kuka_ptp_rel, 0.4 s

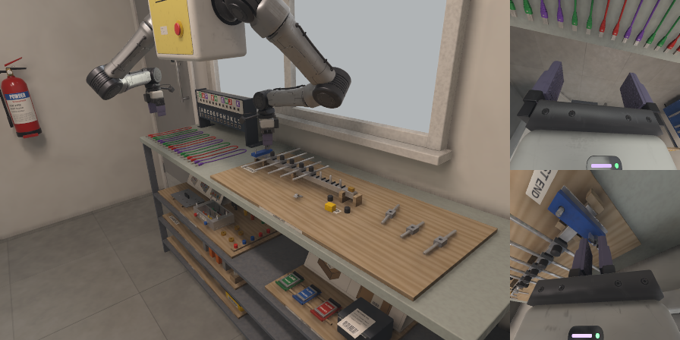R joints 44 16 -101 105 40 -82 -48, 272 9 903, 1 0 -100, 56 83 0, 14. L joints -51 17 54 117 48 -91 -33, 39 569 991, 0 0 -100, 0 -100 0, 94. Torso joints 557. Base. Camera -567 -1048 1337, 54 75 -38, 79 -61 -6

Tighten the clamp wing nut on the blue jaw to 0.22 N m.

R: PTP_REL {A1 3.93, A2 -1.47, A3 -5.89, A4 -1.53, A5 2.21, A6 4.63, A7 -20.49}
L: PTP_REL {A1 -0.07, A2 -0.04, A3 0.04, A4 0.00, A5 0.02, A6 0.02, A7 -0.06}
